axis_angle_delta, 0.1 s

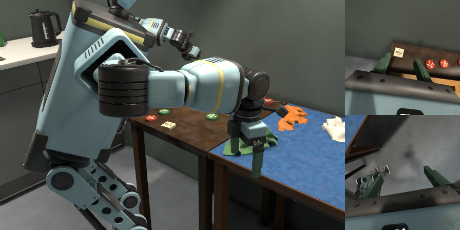R 336 -507 956, 0 0 -100, 0 -100 0, 110. L 563 498 920, 61 33 -72, 46 -89 -2, 62. Base. Camera -29 -1198 1442, 23 88 -42, 96 -27 -4

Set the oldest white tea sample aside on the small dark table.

right position: 0.0 0.0 0.0
left position: 2.6 1.9 -3.0; rotation: -0.47 0.87 -0.12 12.9
base: 0.0 0.0 0.0
